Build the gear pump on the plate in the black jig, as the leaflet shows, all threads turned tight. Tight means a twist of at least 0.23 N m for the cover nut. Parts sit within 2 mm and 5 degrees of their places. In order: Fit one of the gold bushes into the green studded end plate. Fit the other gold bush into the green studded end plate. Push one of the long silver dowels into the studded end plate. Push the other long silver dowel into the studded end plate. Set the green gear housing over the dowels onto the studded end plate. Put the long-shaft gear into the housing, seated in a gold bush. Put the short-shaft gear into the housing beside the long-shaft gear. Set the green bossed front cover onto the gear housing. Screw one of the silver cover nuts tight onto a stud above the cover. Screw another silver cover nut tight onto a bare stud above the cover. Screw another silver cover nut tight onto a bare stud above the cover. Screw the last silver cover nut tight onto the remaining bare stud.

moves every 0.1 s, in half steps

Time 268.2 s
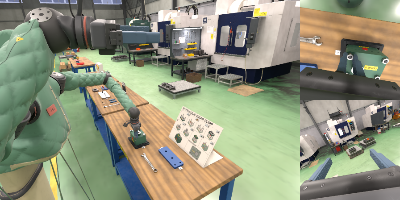C522 R500500355598507518517511402110e402576259 L461696537500600500471500596016e389596630

L498498500500620500500
L498498500500616500500e519480498
L498498500500602500500
L498498502500562500500
hold
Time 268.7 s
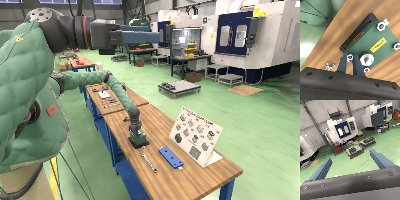C522 R500500355598507518517511402110e403577260 L461696537500600500557500582016e391592630

L498498502500504500500
hold
hold
L498498502498496500510
L498498502498486500509
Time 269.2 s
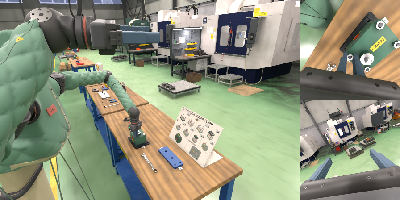C522 R500500355598507518517511402110e403577259 L461696537500600500558500581016e391592630

L498498502500460500500
L498498502500432500500
L498498502500406500500e498516498
L498498500500390500500
L498498500500384500500
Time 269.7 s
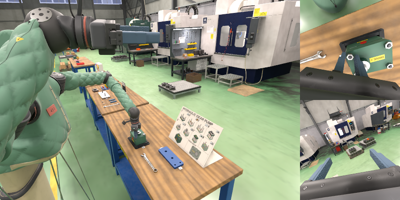C522 R500500355598507518517511402110e402577259 L461696537500600500497500600025e389595630

L496498501500382500500e494520499
L498498502500380500500
L500498502500382498500
L498500502500382500500e494520499
L498498502498382500500
